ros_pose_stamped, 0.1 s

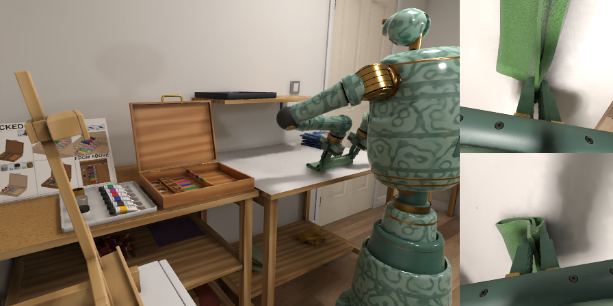R 373 -133 47, 40 0 -92, -92 0 -40, 12. L 369 86 46, 39 0 -92, -92 0 -39, 8. Base. Camera -506 1142 397, 83 -51 -23, -52 -85 0
right_pose: {position: {x: 0.3734, y: -0.1334, z: 0.0473}, orientation: {x: -0.693, y: 0.692, z: -0.143, w: 0.143}}
right_gripper: {position: 0.0116}
left_pose: {position: {x: 0.3685, y: 0.0857, z: 0.0462}, orientation: {x: -0.693, y: 0.692, z: -0.141, w: 0.141}}
left_gripper: {position: 0.0079}
base: {forward: 0.0000, left: 0.0000, turn_left: 0.000}

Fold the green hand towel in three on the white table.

right_pose: {position: {x: 0.3806, y: -0.1339, z: 0.0600}, orientation: {x: -0.694, y: 0.693, z: -0.140, w: 0.137}}
right_gripper: {position: 0.0084}
left_pose: {position: {x: 0.3754, y: 0.0864, z: 0.0588}, orientation: {x: -0.694, y: 0.694, z: -0.133, w: 0.139}}
left_gripper: {position: 0.0066}
base: {forward: -0.0001, left: 0.0000, turn_left: 0.000}
